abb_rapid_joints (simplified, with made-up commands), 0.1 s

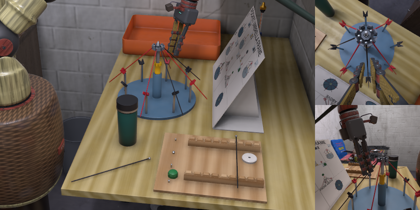R joints -41 48 6 66 2 74 6, 542 465 1059, -22 -14 -97, -57 82 1, 16. Torso joints 328. Camera 651 -1213 1831, -9 85 -52, 99 12 2
MoveAbsJ [-41.2,48.3,6.0,65.7,2.5,74.2,5.5], v10, fine, tool0;
g_MoveTo 16.0;
Set_torso [327.8];

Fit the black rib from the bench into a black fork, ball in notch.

MoveAbsJ [-40.1,44.9,5.5,67.0,3.2,76.5,9.4], v300, fine, tool0;
g_MoveTo 10.0;
